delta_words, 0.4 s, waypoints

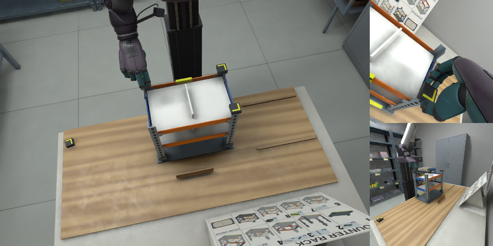R -166 683 529, 0 100 0, 20 0 -98, 26, tips 15 26 124, 24 67 125, 7 67 125, -10 43 56, -22 42 51. Base. Camera 992, -5 88 47, 100 5 0

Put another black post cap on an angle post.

R left 1 down 8 near 1 tipaway 0 close 15t502514497i499494498m500492497r500500500l500500500 B500500500
